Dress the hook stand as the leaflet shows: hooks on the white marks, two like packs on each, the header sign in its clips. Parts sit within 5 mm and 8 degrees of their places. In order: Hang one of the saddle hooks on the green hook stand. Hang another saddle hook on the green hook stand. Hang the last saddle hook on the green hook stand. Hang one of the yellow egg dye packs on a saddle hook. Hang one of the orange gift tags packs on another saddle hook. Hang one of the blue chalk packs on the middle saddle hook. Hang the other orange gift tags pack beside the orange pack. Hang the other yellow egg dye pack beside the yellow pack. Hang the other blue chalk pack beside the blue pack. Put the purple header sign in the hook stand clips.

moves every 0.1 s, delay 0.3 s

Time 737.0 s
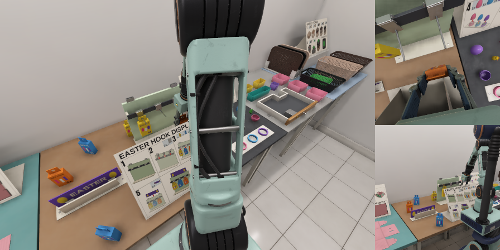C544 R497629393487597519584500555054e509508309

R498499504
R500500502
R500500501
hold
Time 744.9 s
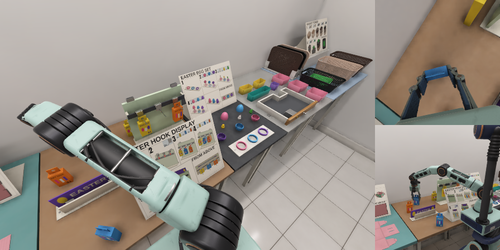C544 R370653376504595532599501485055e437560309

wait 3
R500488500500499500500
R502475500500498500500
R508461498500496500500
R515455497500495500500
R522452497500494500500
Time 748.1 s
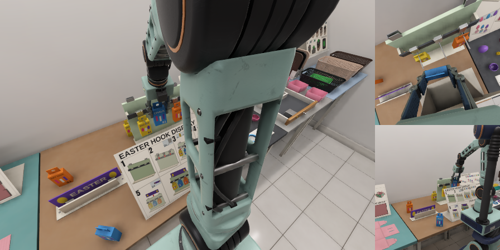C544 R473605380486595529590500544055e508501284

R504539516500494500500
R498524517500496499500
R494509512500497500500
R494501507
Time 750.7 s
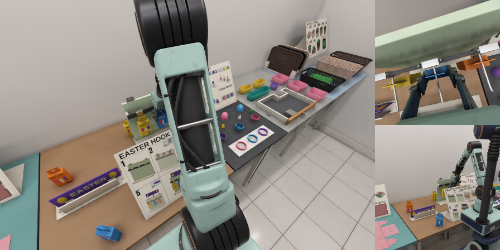C544 R468631404481594527583500556055e495514316

hold
hold
hold
hold
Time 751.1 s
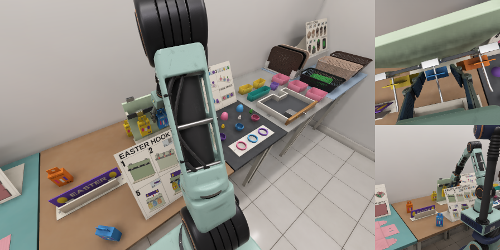C544 R468631404481594527583500556078e495514316

hold
R502488497
R505475493
R508462489
R506455486
R496457480499500499500
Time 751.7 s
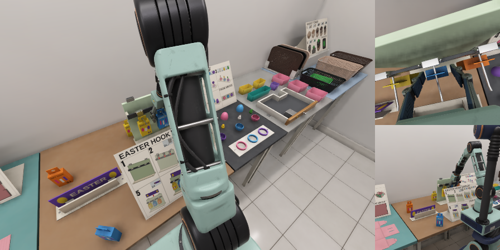C544 R468629404481594527583500556078e496513314

R483465475
R468480474499501499500
R458493474498501499500
R454502475498501499500
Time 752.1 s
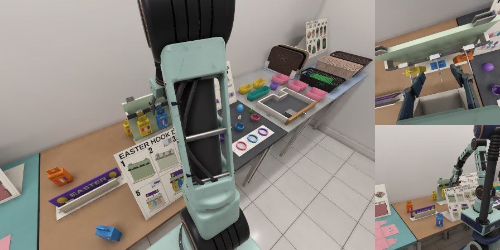C544 R469611398481594527583500556078e500506302

R453504475
R453506474499501500500
R454506475499501500500
R454507474499501500500
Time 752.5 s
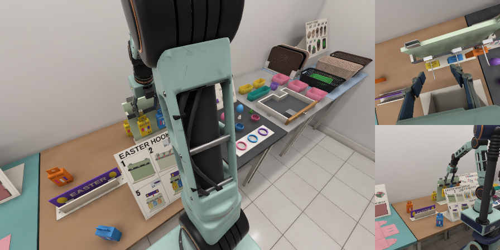C544 R453606386483595526584500554078e498504295

R455507473499501499500
R455506472
R456506472499501500500
R456506472498501500500
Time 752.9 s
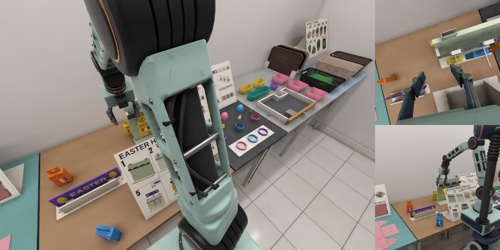C544 R432609375484595525585500553078e491506294

R456507471e475508495
R457508471499501500500
R457507470
R458508470499501500500
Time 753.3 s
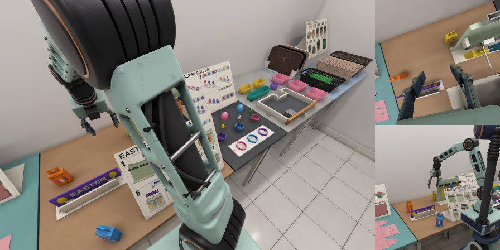C544 R412611363486596524586500551078e482508293

R458509470
R457510470499501500500
R458512470
R460515471499500500500
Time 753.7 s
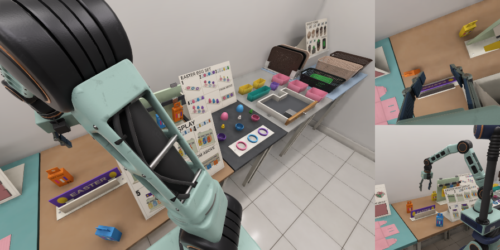C544 R393615349487596523587500550078e470513290

R461518473499501500500
R465526478499501500500
R471531485
R483526494
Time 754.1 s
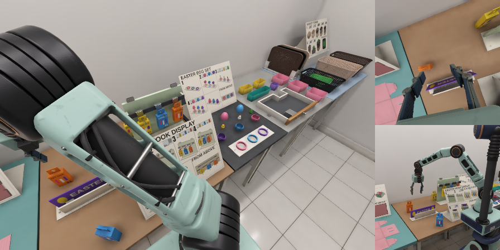C544 R375620336488597522587500549078e458521287

R494517500
R499509502
R500505502
hold
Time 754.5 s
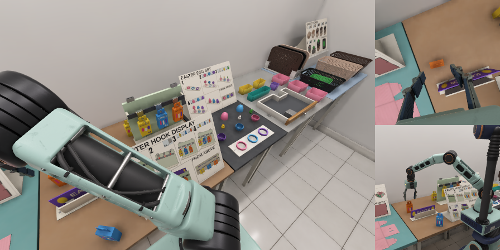C544 R362632329489597521588499548078e447532286

R500501501499501500500
hold
R500501500500500500500
hold
